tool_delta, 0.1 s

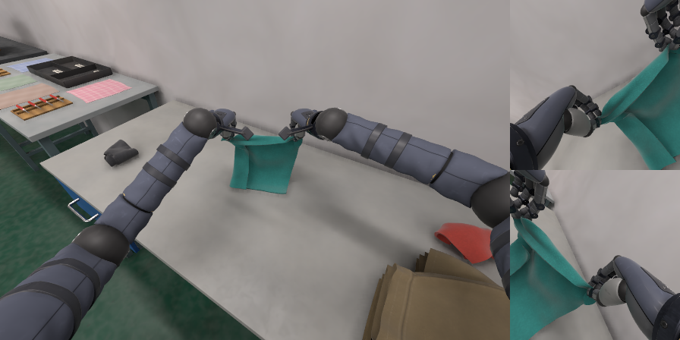R 129 393 602, -1 92 40, -24 -39 89, 0, tips 16 38 125, 21 54 126, 4 53 126, -12 47 122, -28 49 110. L -81 393 600, 0 92 40, -23 39 -89, 1, tips 14 -41 123, 21 -57 125, 4 -56 126, -12 -50 122, -27 -52 109. Base. Head 0 42. Camera 1388, 0 67 74, 100 0 0

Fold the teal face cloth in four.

R518513482498499500499t500517494i499487495m500494497r500501500l500500500 L476496482503499500499t503488495i499509497m500505497r500500500l500500500 B500500500
